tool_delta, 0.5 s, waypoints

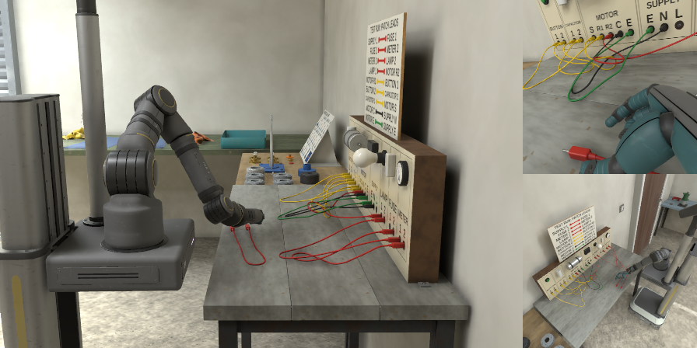R -38 461 1507, -15 53 84, 98 0 18, 29, tips 13 11 104, 13 68 105, 5 36 62. Base. Camera 499, 0 21 98, 100 0 0

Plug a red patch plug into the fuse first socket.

R502500524500500500492t500504500i500496500m500500499 B500500500
